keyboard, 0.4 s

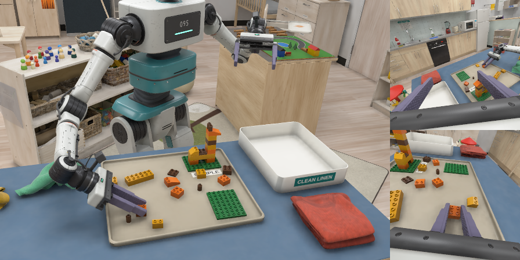R -131 754 875, 80 59 12, 15 0 -99, 31. L 241 434 1323, -14 34 -93, -99 1 15, 128. Base. Camera 783, 2 48 88, 100 -4 0

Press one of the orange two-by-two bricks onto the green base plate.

R> d7 r12 w3 x31
